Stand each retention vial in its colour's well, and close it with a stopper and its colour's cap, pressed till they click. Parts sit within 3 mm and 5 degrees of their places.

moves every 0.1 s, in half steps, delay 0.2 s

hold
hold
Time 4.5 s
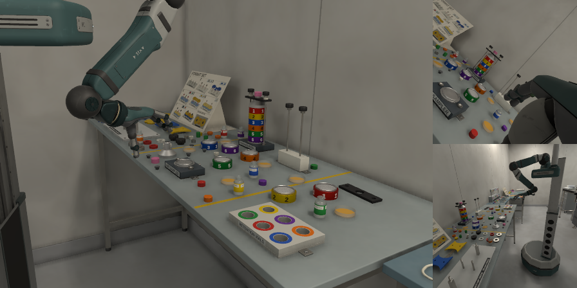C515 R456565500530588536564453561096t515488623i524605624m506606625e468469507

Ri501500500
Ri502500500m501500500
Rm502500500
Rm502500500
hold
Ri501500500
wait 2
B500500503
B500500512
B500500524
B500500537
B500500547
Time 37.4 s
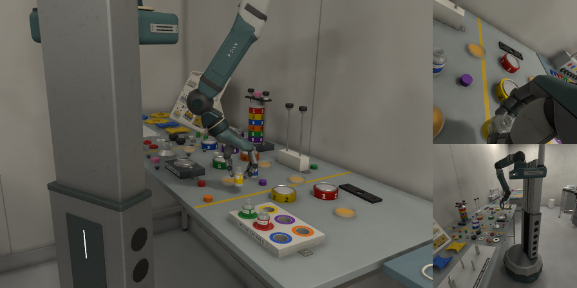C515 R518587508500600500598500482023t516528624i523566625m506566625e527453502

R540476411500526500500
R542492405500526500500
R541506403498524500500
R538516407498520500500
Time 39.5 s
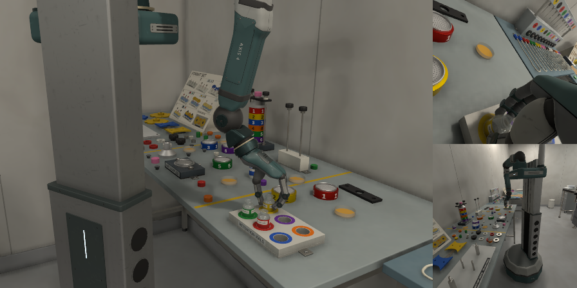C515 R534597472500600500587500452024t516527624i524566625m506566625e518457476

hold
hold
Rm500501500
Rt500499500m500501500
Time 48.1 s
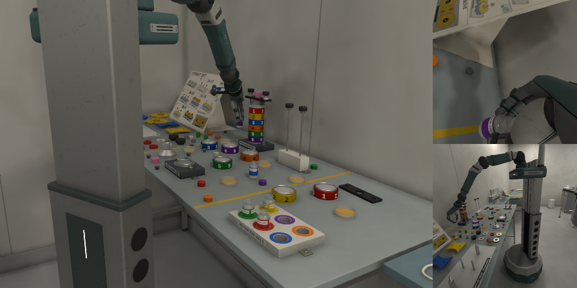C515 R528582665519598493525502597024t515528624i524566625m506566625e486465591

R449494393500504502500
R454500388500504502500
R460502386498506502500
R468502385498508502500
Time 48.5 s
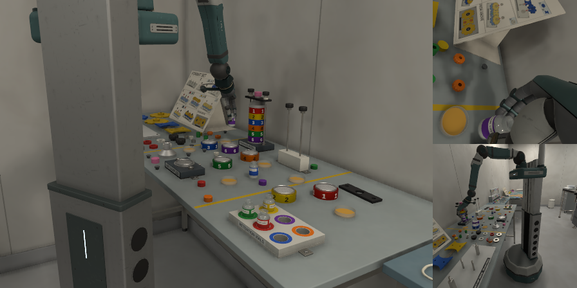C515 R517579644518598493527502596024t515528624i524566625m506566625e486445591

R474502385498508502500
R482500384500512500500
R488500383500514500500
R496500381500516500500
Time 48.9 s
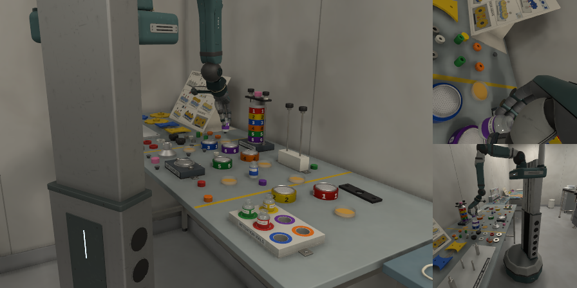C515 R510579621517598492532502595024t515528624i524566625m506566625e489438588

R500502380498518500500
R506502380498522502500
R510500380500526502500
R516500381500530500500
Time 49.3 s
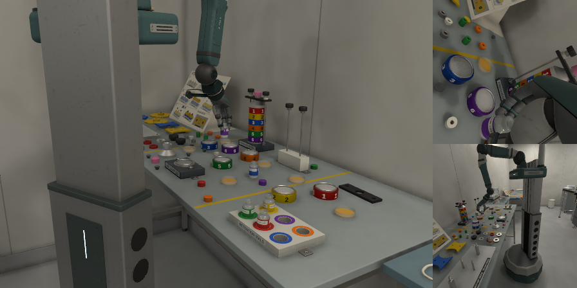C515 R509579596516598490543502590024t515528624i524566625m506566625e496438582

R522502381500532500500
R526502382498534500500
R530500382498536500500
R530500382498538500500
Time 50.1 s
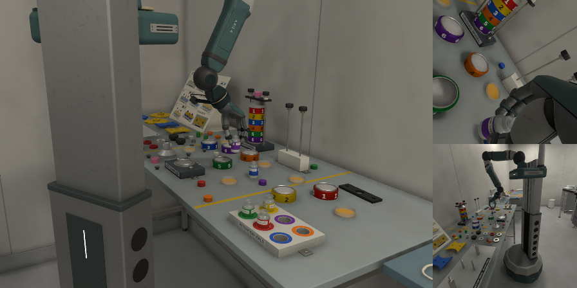C515 R518579549509598484581502559024t515528624i524566625m506566625e520443553

R530500388500540500500
R530500386500540500500
R530498384500540500500
R532498382498540500500
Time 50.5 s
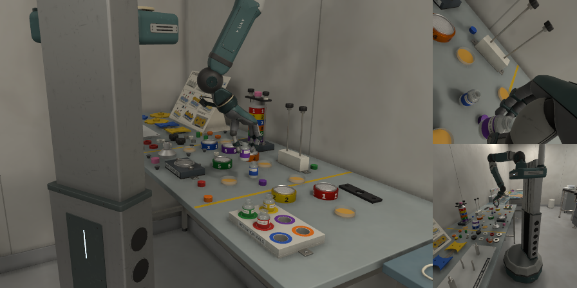C515 R524579525503598483595502530024t515528624i524566625m506566625e528443524

R533500380498538500500
R531500380498536500500
R530500382500534500500
R529498380500532500500
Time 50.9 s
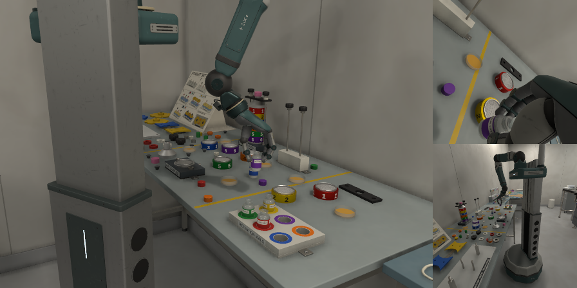C515 R531579501498598483600503504024t515528624i524566625m506566625e526440501

R529500380500530500500t499509498m500495498
R528502382500528500500
R528506382500526498500
R525526394498522498500
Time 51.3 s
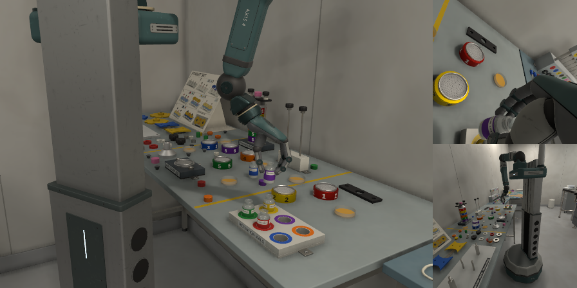C515 R536579480494598484599503484024t515528624i524566625m506566625e522438487

R520550409498518500500
R511558441500512500500
R504552472
R501532494
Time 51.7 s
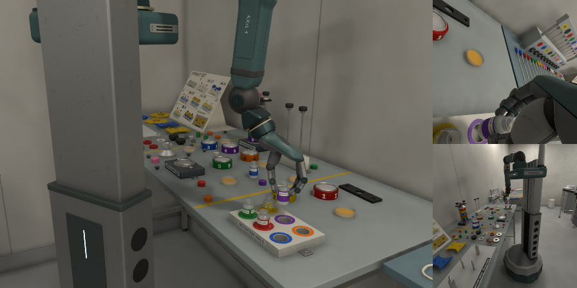C515 R541587459492599485595502468024t514527624i524566625m507566625e516446473

R498514500
hold
hold
R500512500
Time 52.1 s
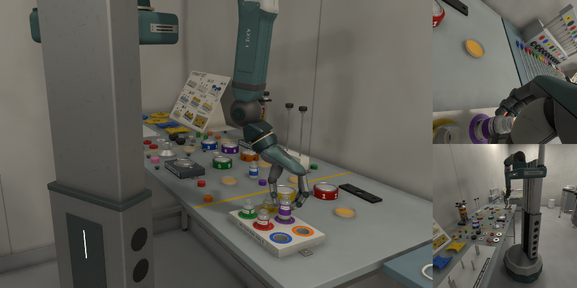C515 R541591458493599484595502468024t514527624i524566625m507566625e516450473

R502524502
R502530502
R500528502t501507498i500496499m500496498
R500516500t500502500i500499500m500499500
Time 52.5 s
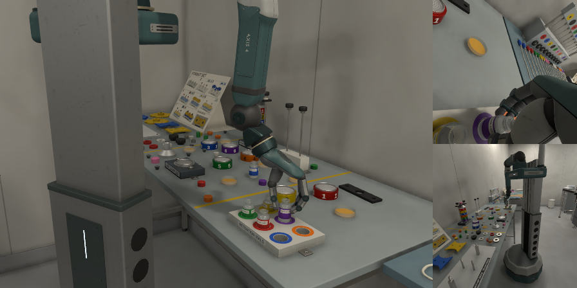C515 R542594458493599485595502468024t514527624i524566625m507566625e516453473

R500506500t500499500i500501500m500501500
Rt500497500i500504500m500504500
Rt500495500i500506500m500505500
Rt500496500m500504500
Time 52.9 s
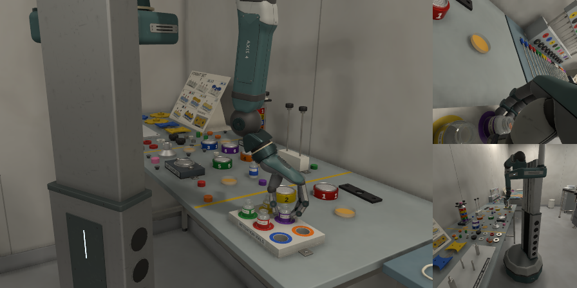C515 R542598459493599485595502468027t514525624i524568625m507568625e516456473

Ri500502500
Rt501499500m500501500
hold
hold
hold
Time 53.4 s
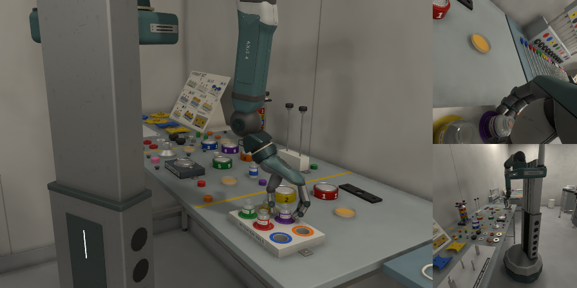C515 R542598458493599485595502468035t515522624i524572625m507572625e516456473

hold
R500470502
R499442510500498500500t500496500i500504500m500504500
R495430540502496498500
R490440571504492498500
R488460597504486498500
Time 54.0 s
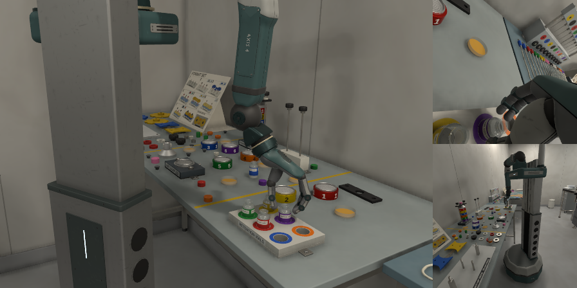C515 R542592459493599484595502469037t515521624i524573625m507573625e516451473

R486482609506484499500
R486496615506482499500
R486500617506482497500
R486500617506480497500
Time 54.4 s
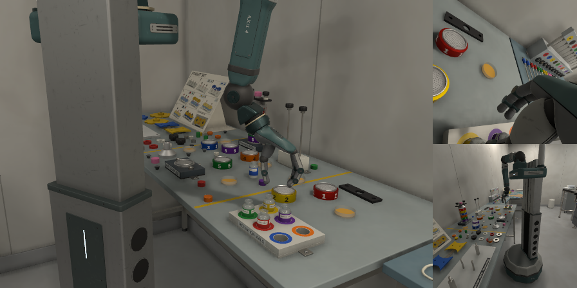C515 R539583477495599487597501477043t515518624i524576625m507576625e521442483

R484500619508478499500
R486500619508476501500
R486502617508476499500
R486502617508474499500
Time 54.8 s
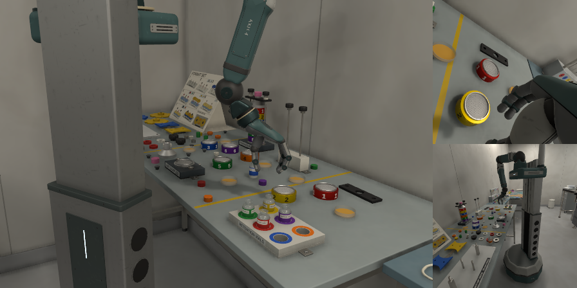C515 R536583503499600492600501493043t515518624i524576625m507576625e527444505

R486502617508474501500
R486504619508472501500
R484508615508474501500
R488518593506478501500
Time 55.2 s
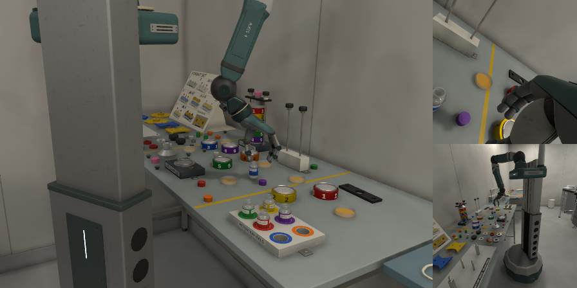C515 R533583523500600496600500509043t515518624i524576625m507576625e528445520

R492526566504486500500
R495520534
R499508514502498500500
hold
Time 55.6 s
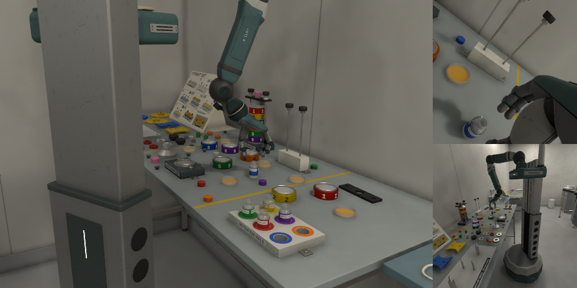C515 R531587543500600500597500525043t515518624i524576625m507576625e526450538

hold
hold
hold
R504524502t501503500i500499500m500499500
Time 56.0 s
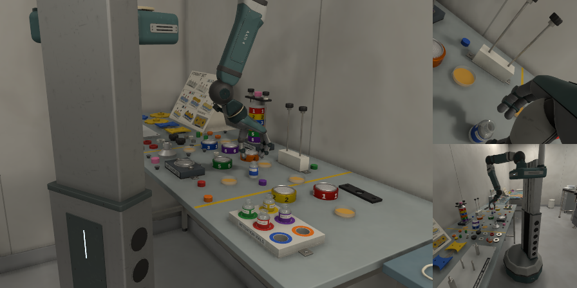C515 R531588544500600500597500525043t515518624i524576625m507576625e526450539

R508548505t501507499i500497499m500497499
R508556505t500502500i500499500m500499500
R504544502t500505500i500498500m500498500
R500524500t499500500i500500501m500500501
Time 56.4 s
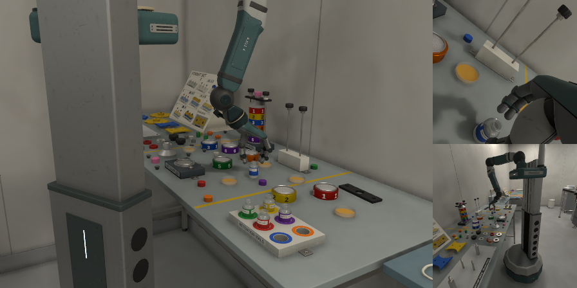C515 R532595545500600500597500525037t515522624i524574625m507574625e526457539

Rt500504500i500497500m500497500
Rt500498500i500498500m500499500
Rt500503500i500494500m500495500
Rt500503500i500495500m500495500
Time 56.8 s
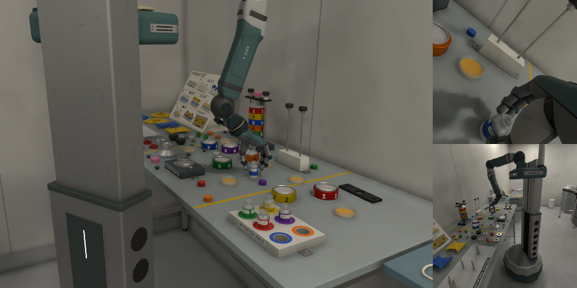C515 R532598545500600500597500525033t515524624i524572625m507572625e526460539

Ri500494500m500495500
R500500500t500503500i500494500m500495500
Rt500499500i500499500m500495500
Ri500498500m500499500
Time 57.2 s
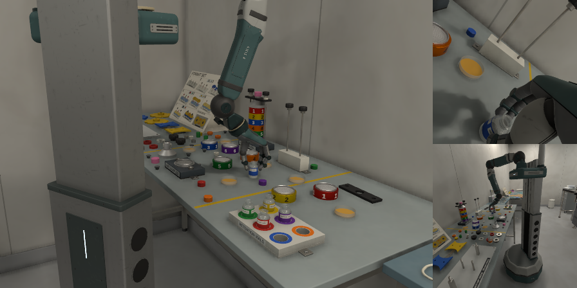C515 R532598545500600500597500525026t515526624i524567626m507567625e526460539

Rt500505499i499497499m500499499
Rt501510498i499495499m500498499
Ri499496499
Ri499495499m500497499
hold
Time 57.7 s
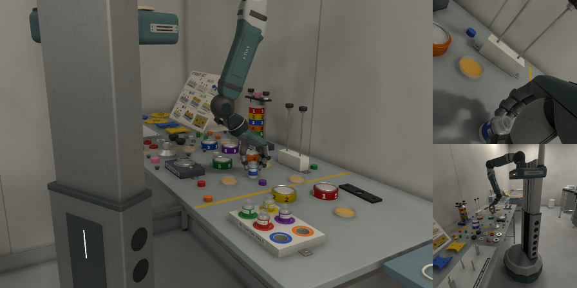C515 R532598545500600500597500525024t515526624i524565626m507566625e526460539

hold
R500472498
R501440494
R502416476500506500500t501509498
R502414452500514500500t501510498i499494498m499496498
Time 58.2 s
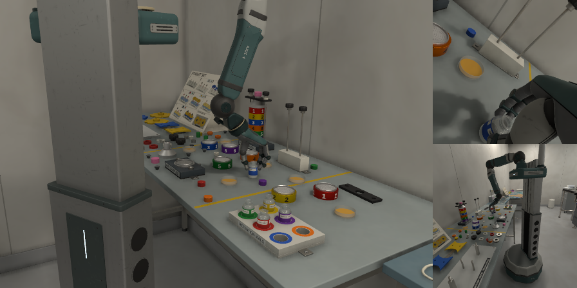C515 R532597545500600500597500525024t515527624i524565626m507566625e526458539

R503434424500524500500m499495498
R503462400500532500500
R504484388500536500500m500496499
R502496382500536502500t501511498
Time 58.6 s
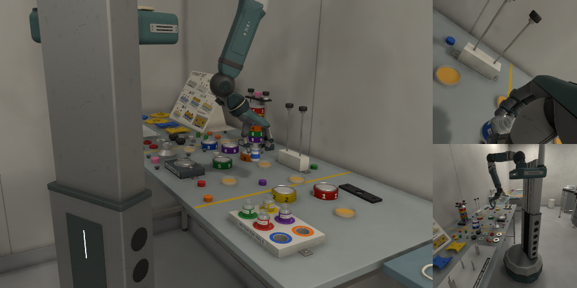C515 R532580533500600500599500513023t515527624i524565625m506565625e527441526

R502500380500536500500
R502500380498536500500
R502500380498536500500
R504500380500536500500
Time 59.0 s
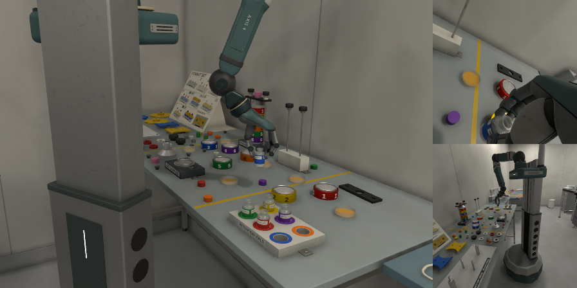C515 R533578510500600500599500487023t515527624i524565625m506565625e527441504

R502500382500534500500
R502500380498532500500
R500500380498530500500
R502500380498528500500
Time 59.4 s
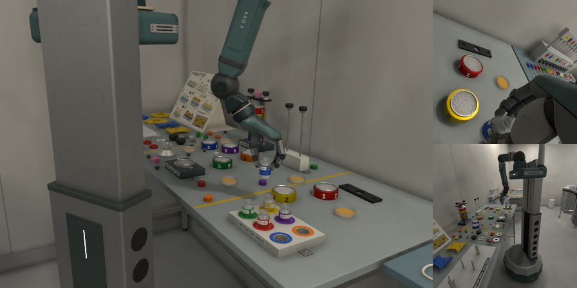C515 R534579487500600501593500463023t515527624i524565625m506565625e521439485

R500500382500528500500
R500500382500526500500
R500502384500524500500
R502510384498522500500
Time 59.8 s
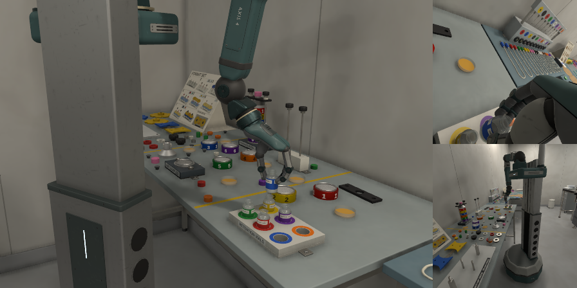C515 R535579463500600501583500445023t515527624i524565625m506565625e513438470

R501532398498518500500
R499552418500514500500
R498558452500508500500
R498548480
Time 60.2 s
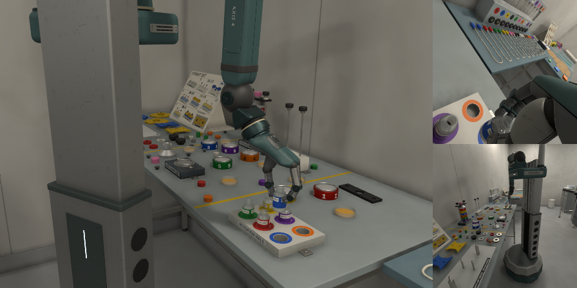C515 R535583441500600500575500433023t515527624i524565625m506565625e506444461

R496526496498500500500
hold
hold
R500500500
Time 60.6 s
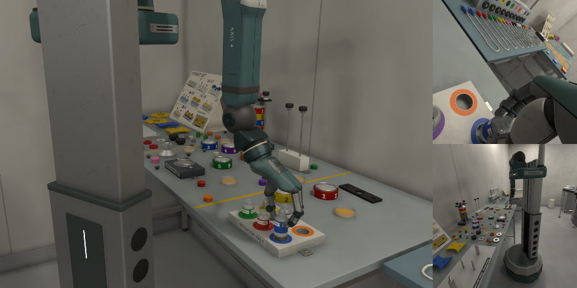C515 R535591437500600500573500431023t515527624i524565625m506565625e506451459

R500502500
R502512500
R504524498
R502530500t500510498
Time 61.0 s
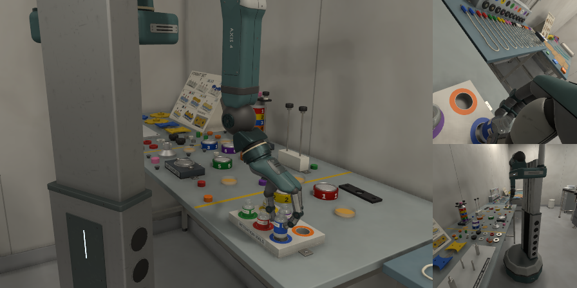C515 R535591437500600500573500431023t515527624i524565625m506565625e506451459

R500528500t500508498i500496499m500497499
R500518500t500503500i500499500m500499500
Rt500499500i500501500m500501500
Rt501497500i500504500m500503500
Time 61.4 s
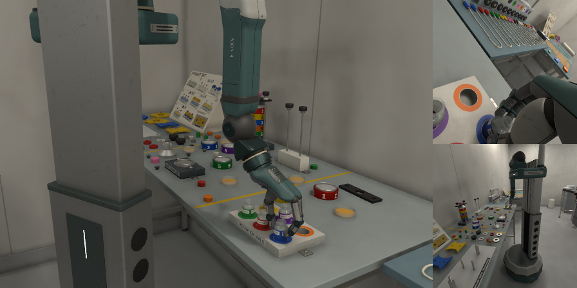C515 R535597436500600500573500431023t514527624i524565625m506565625e506456459

Rt501495500i500505500m500505500
Rt501495500i500506500m500506500
Rt500498500m500504500
Ri500502500
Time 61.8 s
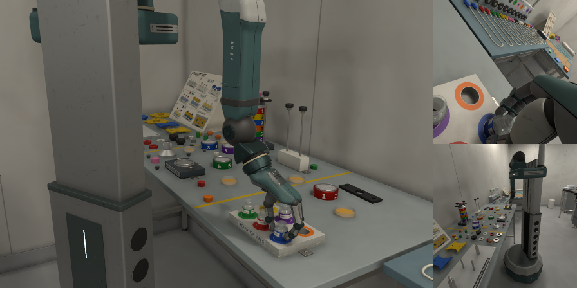C515 R536598436500600500573500431032t515523625i524569626m506569625e506457459

hold
hold
R500470502
R499440510500498500500t500496500i500504500m500504500
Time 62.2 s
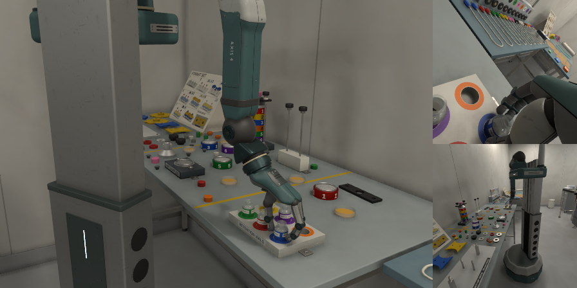C515 R535597436500600500573500431036t515521625i524572626m506572625e506457459

R496428542500494500500
R489440577500488500500
R487462603500482500500
R486484613500480500500
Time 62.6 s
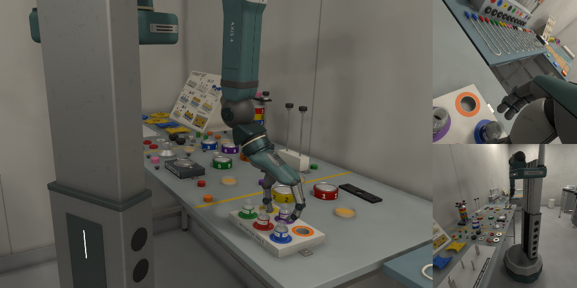C515 R534585444500600500576500435043t515518625i524576626m506576625e508444462

R488498619502478502500
R488502619502476502500
R487500621500472500500
R485500621500472500500
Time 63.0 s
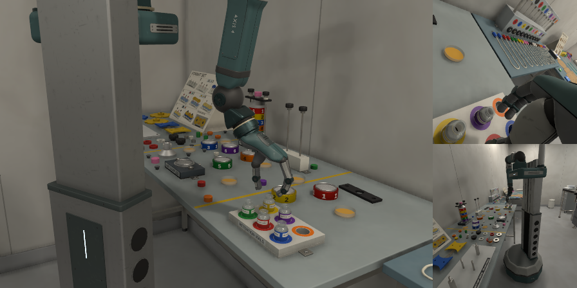C515 R531583467500600500585500447043t515518625i524576626m506576625e515443473

R487500621500470500500
R487502621502468500500
R487502621500466500500
R485500621500464500500
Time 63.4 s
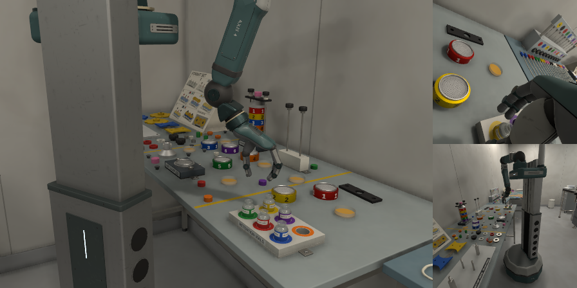C515 R529583488500600500593500464043t515518625i524576626m506576625e521445484

R485500621500462500500
R483500623502460500500
R481500621502460500500
R476500616502460500500
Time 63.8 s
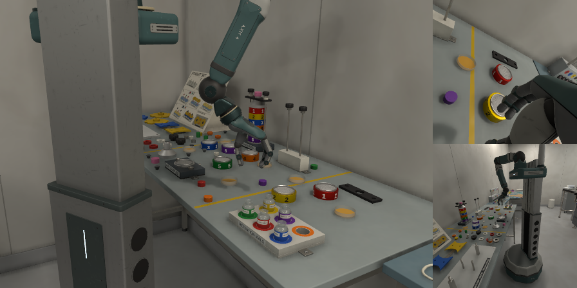C515 R525583515500600499600500493043t515518625i524576626m506576625e528448511

R472500614502460500500
R468500612502460500500
R464500609502460500500
R459500607502460500500
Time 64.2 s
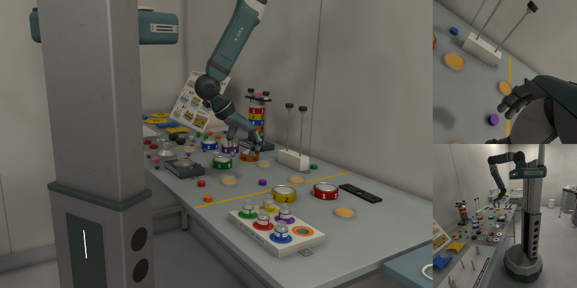C515 R520583538500600500598500522043t515518625i524576626m506576625e527449535

R453500604502460500500
R449500602500460500500
R445500600500460500500
R441500597502460500500
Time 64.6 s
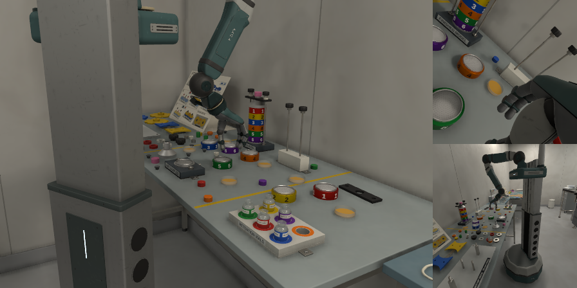C515 R512583556500600500589500545043t515518625i524576626m506576625e521449553

R435500597502460500500
R429500596502460500500
R426498592500460500500
R420498589500460500500
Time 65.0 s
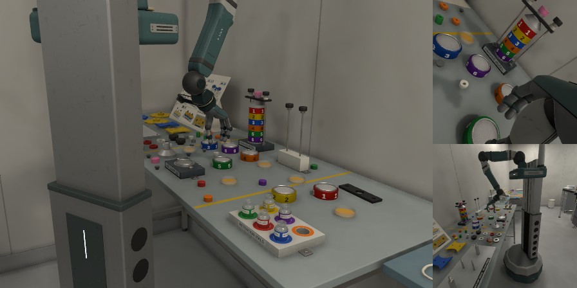C515 R498583578500600500570500571043t515518625i524576626m506576625e504448578

R416500587500462502500
R410500585502462502500
R409500580502462500500
R407500578502464500500
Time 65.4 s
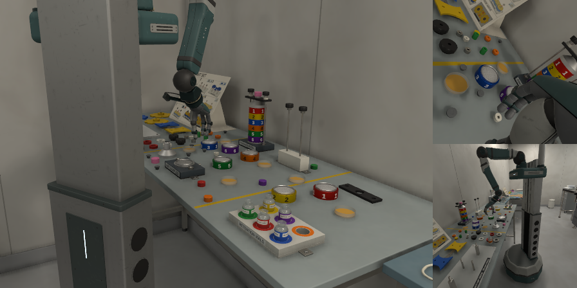C515 R482583595500600500548500588043t515518625i524576626m506576625e485446592

R405500578500466502500
R405498576500466502500
R405498576500468500500
R405500576500470500500
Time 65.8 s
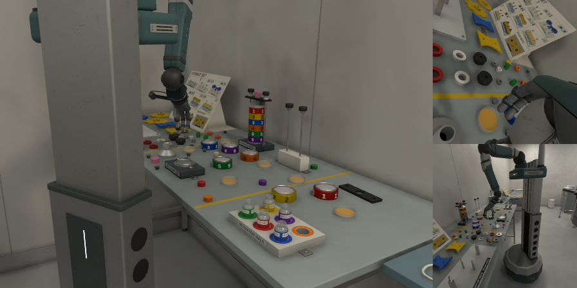C515 R466583609500600500527500596043t515518625i524576626m506576625e469445598

R405500576500472502500
R405498576502474502500
R405498576502476500500
R405500574500478500500
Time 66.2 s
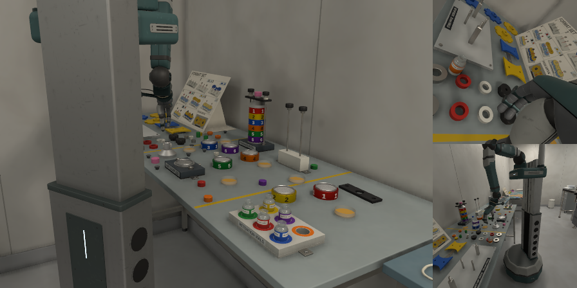C515 R445583627500600500504500600043t515518625i524576626m506576625e447442602

R407504572500480500500
R410508570502482500500
R427518558502486500500
R448524540500490500500
